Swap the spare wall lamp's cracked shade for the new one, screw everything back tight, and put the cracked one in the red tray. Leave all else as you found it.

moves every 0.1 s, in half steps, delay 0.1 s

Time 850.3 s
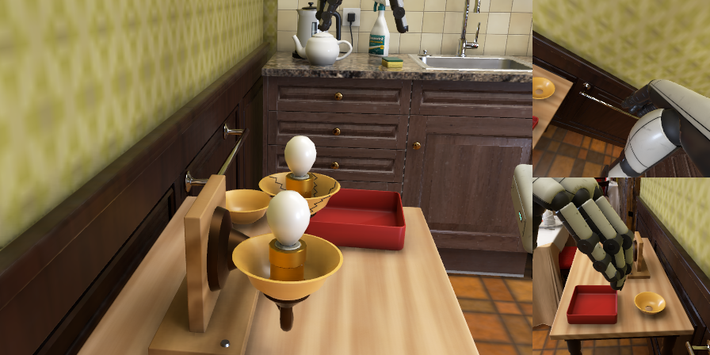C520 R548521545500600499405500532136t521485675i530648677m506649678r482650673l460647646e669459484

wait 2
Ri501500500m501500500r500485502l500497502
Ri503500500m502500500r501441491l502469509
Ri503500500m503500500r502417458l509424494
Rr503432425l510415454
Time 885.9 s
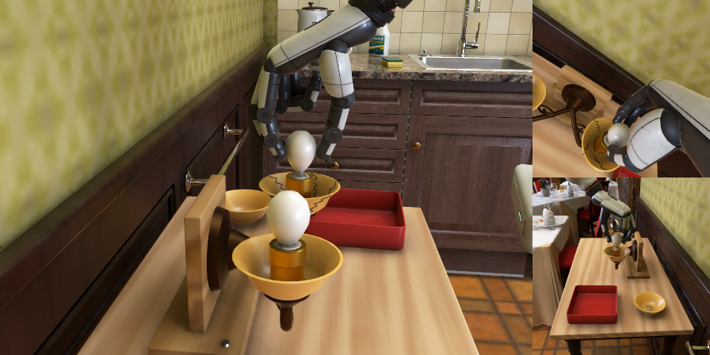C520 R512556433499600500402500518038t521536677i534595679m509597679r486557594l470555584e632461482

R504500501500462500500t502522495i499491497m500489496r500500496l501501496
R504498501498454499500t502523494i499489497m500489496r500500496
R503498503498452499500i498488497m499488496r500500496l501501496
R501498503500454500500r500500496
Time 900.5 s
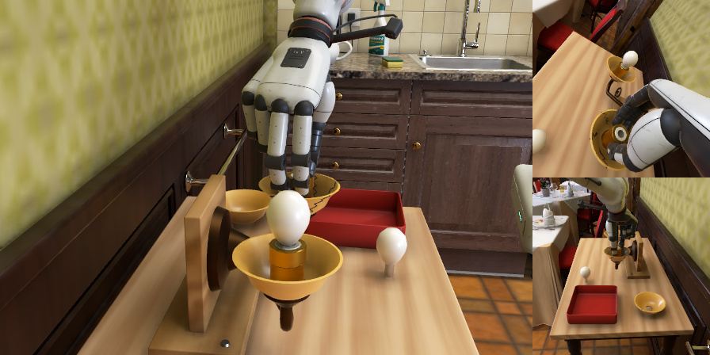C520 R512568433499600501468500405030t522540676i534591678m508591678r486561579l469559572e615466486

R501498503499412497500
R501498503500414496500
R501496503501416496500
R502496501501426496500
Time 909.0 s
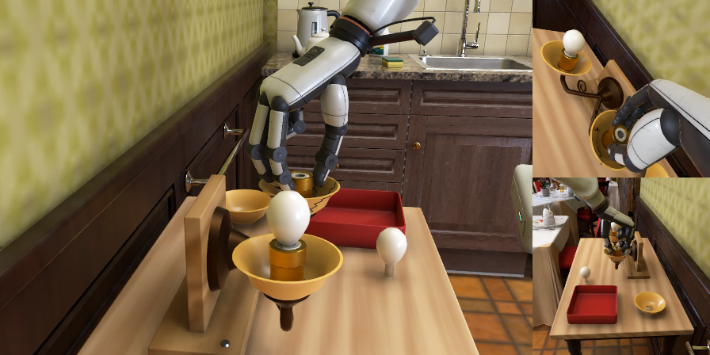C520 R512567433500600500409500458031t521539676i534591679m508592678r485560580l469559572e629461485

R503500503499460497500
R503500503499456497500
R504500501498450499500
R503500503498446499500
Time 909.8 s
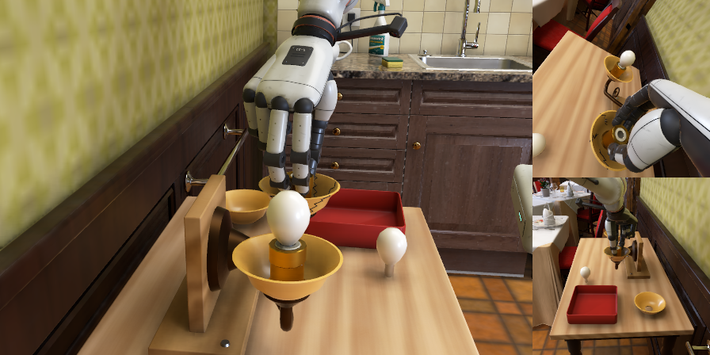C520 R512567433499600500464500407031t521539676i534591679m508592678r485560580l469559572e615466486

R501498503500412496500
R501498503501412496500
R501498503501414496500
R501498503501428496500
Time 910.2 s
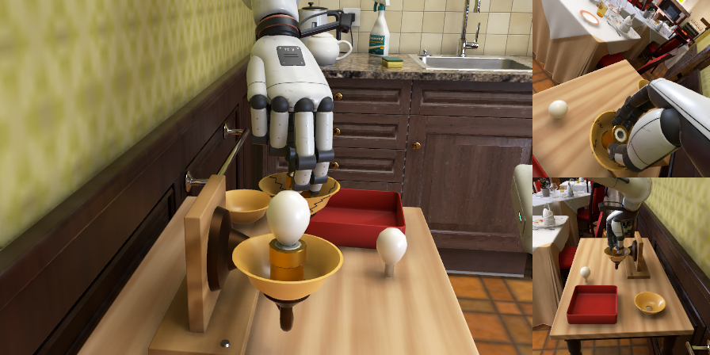C520 R512567433499600500528500404031t521539676i534590679m508591678r485560580l469559572e598478483

R500498500501448498500
R502498501503472499500
R502498501503490499500
hold
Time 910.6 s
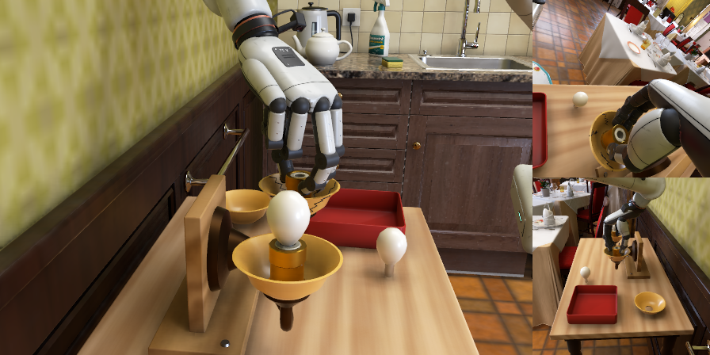C520 R512567433499600499564500423031t522539676i534590679m508591678r485560580l469559572e588488479

R502498501501500498500
hold
hold
Rt500516496i499491497m500493498
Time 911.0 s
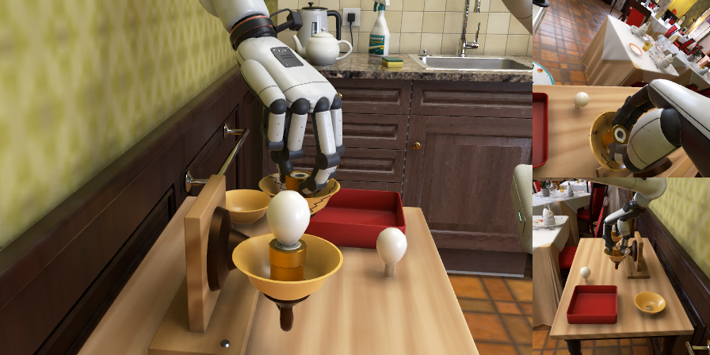C520 R512567433500600500564500423031t522538676i534591678m508591678r485560580l469559572e587489479

Rt500505499i500497499m500498499
Rt500499500i500501500m500501500
R502498501500506500500t500499500i499502500m500501500
R502498501500524500500t500499500i499502500m500502500
R503498503499546502500t500498500i500502500m500503500
R505498504499566502500t500496500i500506500m500505500r500499502l500499502
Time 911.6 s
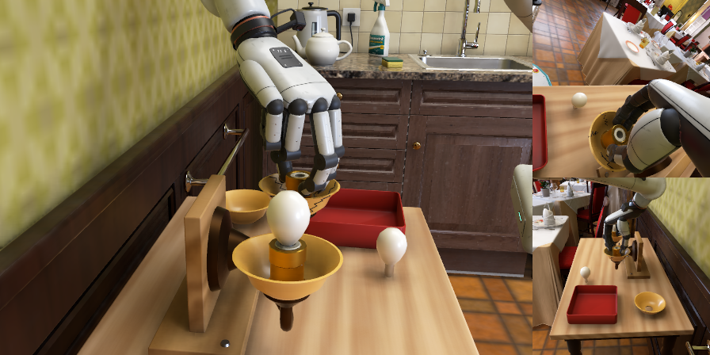C520 R512567433501600500554500416036t522536677i534593679m508594678r485560580l469559572e591485481

R504496501499582502500t500497500l501498505
R504496501499588504500t499500500m501503500r500498508l500498504
R504494501499590504500t500501500r500499506l501498507
R504496501499588504500
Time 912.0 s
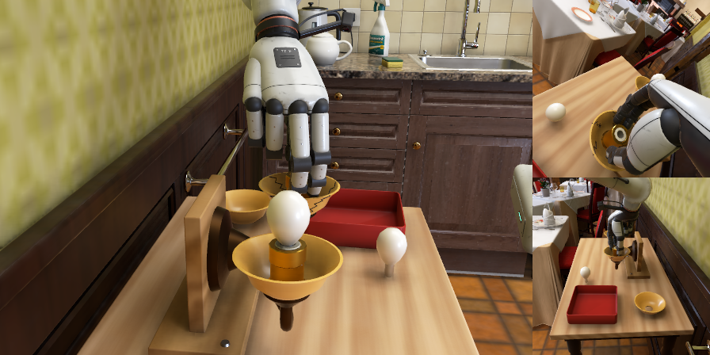C520 R512568433501600501505501400044t522533677i534599679m508598678r486559584l469557576e602474484

R504496501499582504500r500500503l501500504
R504496501498574506500i500499499r500500503l501500503
R504496501500566506500r500500503
R504496500500558504500r500500503l501500502
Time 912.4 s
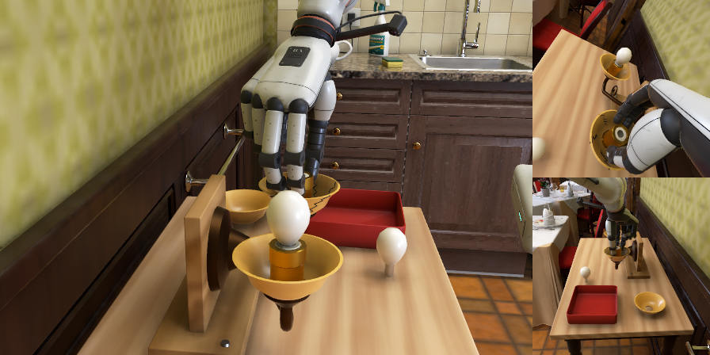C520 R512568433502600500446501416043t522534677i534598678m509599678r486558590l469556582e619465486

R504496500501550503500
R502496501501544503500r500499502
R502498501501540503500
R504496501501538503500
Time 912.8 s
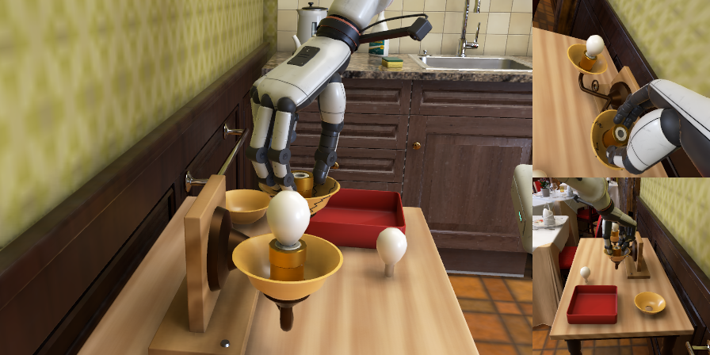C520 R512567433501600500418501443043t522534677i534598678m509599678r486558593l470556584e627462485

R504496501501536503500
R503496499501534503500
R500498500502536501500
R502498501502538501500
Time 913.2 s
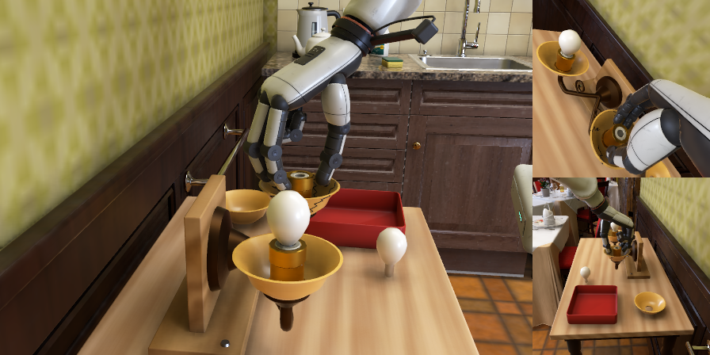C520 R512567433500600499404500471043t522534677i534598678m509599678r486557594l470556584e630461484

R502498501502542501500
R502498501502548501500
R500496500502556501500
R500496500502564501500
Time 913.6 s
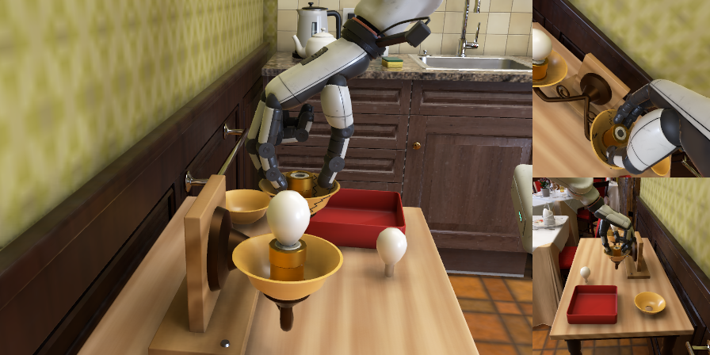C520 R512567433501600499400501500043t522534677i534598678m509599678r486557594l470556584e630461482

R499496502502578501500
R501498503502588501500
R500498500502590501500
R500500500503592499500
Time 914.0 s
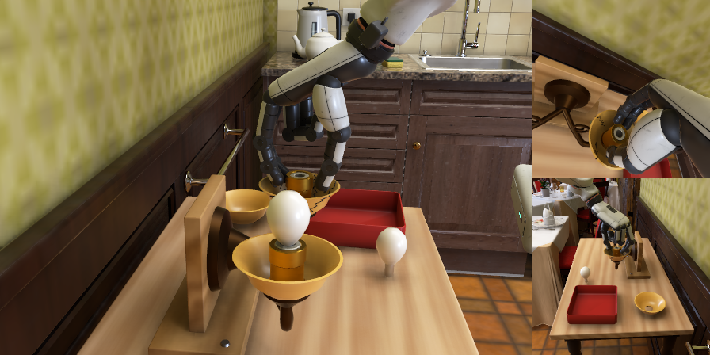C520 R512567433500600499415501553043t522534677i534598678m509599678r486557594l470556584e624465474

R501500503501592498500
R502500501501588498500
R502500501501586498500
R502502501501586496500
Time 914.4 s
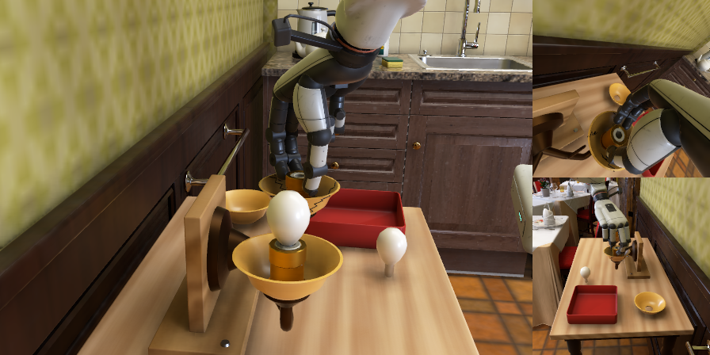C520 R512567433499600499476501597043t522534677i534598678m509599678r486557594l470556584e606479460

R501502503501584496500
R502502501499576497500
R502502501498560499500
R502500501498542499500
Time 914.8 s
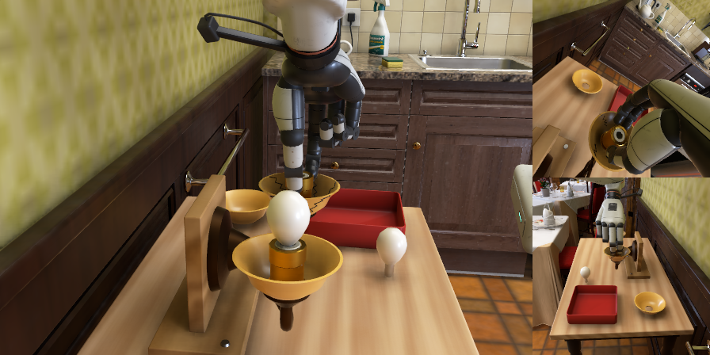C520 R512567433499600500534501594043t522534677i534598678m509599678r486557594l470556584e592494456

R502500501499522497500
hold
R504500501
hold
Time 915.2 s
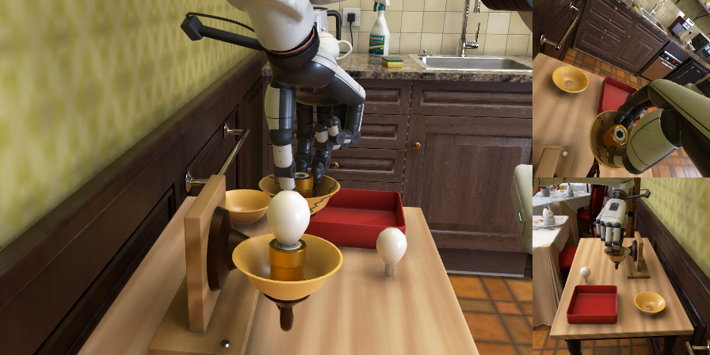C520 R512567433500600500547500588043t522534677i534598678m509599678r486557594l470556584e589498455

Rt500504500i500497500m500496500
Rt500505500i500496500m500495500
Rt500505500m500495500
Rt500504500i500496500m500495500
R504498501500498500500t500499500m500499500
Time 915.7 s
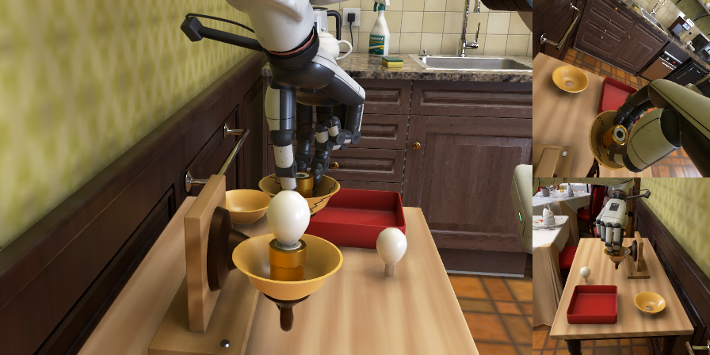C520 R512567433500600500547500588035t522538677i534594678m509595678r486557594l470556584e589498455

Ri500500501
R504498501500494500500t500508498i500499499m500496498r500500499
R504498501500478500500t501517496i499494498m500492497r500500496l500500497
R504496501499458502500t501524494i499490497m499488496l501500496
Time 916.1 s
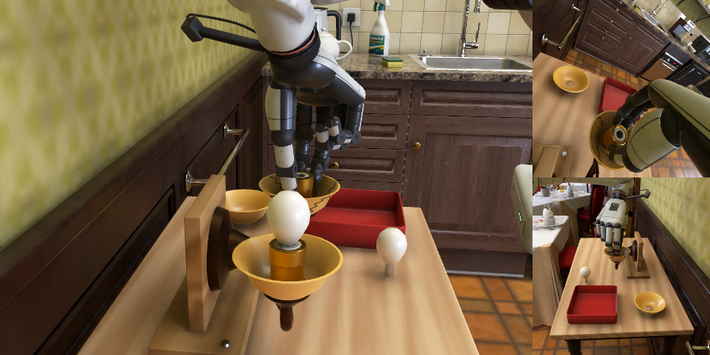C520 R512567433501600500543500590033t522538677i534593678m509593678r486557593l470556584e591496455

R503496503501440503500t501523494r500500496l501501496
R503496503502426501500r500500496l501501496
R503496503502418501500r500501496
R503496503499414502500r500501496l500501497
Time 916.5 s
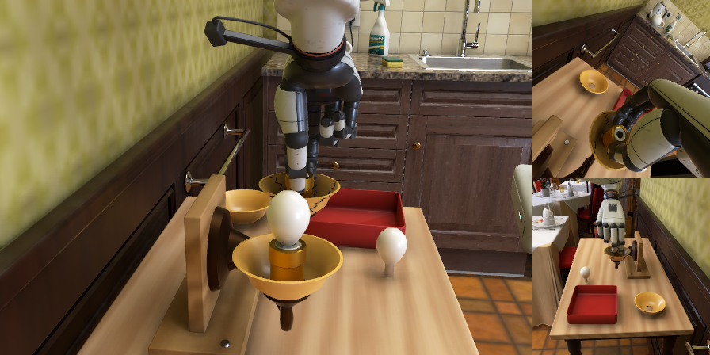C520 R512567433501600500504500600031t522540677i534591677m508592678r486557588l470557579e600485457

R503496503499410502500r500501496l500501497
R503496503501410503500
R503496503501410503500r500501496l500501497
R505498504499408502500
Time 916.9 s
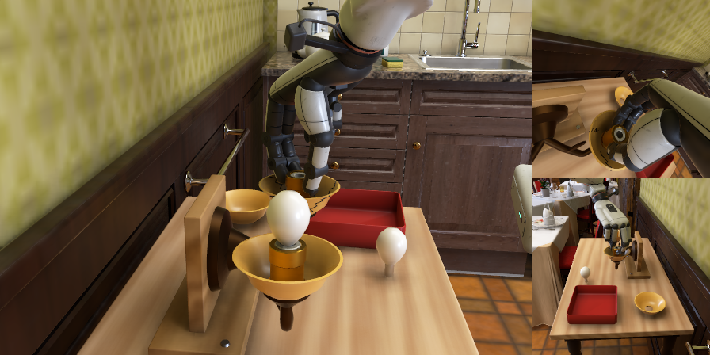C520 R512567433501600500442501582031t522539677i534591677m508592678r486558583l470558575e615471467

R506498502499408502500
R506498502499412502500i498492498r499502498l500501499
R503498503499424502500
R503498503497436501500
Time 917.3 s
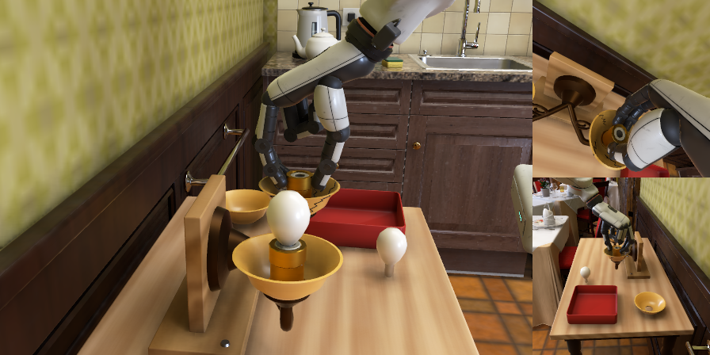C520 R512567433501600501404501527030t522540676i534592678m508592678r486559580l469559573e627463478

R503500503497444501500
R503500503497452501500
R503500503500458500500
R503500503500462500500
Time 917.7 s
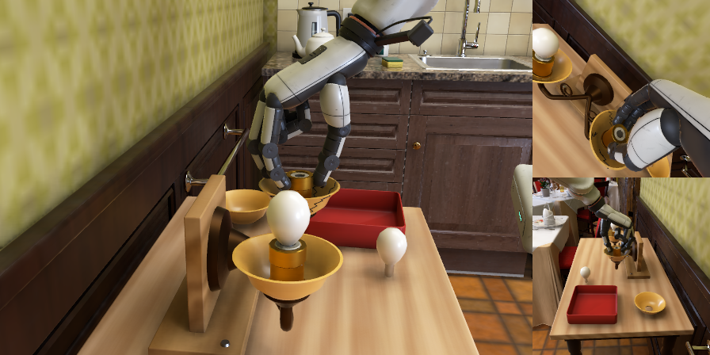C520 R512567433500600500401500484030t522541676i534592678m508593678r485560579l469560572e631461483

R503500503498464499500
R503500503498464499500
R503500503498464499500
R504500501498462499500
